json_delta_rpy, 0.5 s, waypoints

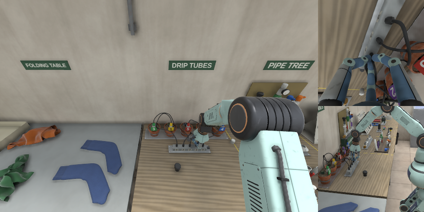R 555 -50 889, 15 -2 -99, 98 -14 15, 3, tips 0 -7 146, 9 6 146, -8 5 146. Base. Camera 58 210 1550, 82 0 -57, 0 -100 0

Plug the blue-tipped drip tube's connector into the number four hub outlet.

{"arm": {"position": {"x": 1.4, "y": -0.1, "z": -10.0}, "rotation": {"roll": 0.0, "pitch": 0.7, "yaw": -0.1}, "grip": 0.00, "thumb": {"thumb_x": 0.0, "thumb_y": 3.2, "thumb_z": -1.7}, "index": {"index_x": -6.5, "index_y": -4.4, "index_z": -2.4}, "middle": {"middle_x": 6.8, "middle_y": -3.9, "middle_z": -3.4}}, "base": {"forward": 0.1, "left": 0.0, "turn_left": 0.0}}
